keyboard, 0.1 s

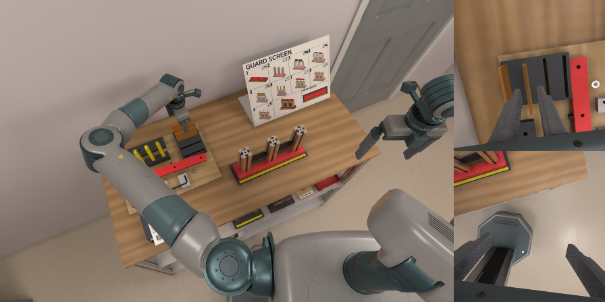R 433 706 352, 0 100 0, 100 0 -1, 128. L -208 968 626, 1 100 0, 40 0 -91, 26. Base. Camera 1084, -3 89 46, 100 3 0

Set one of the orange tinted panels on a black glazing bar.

-
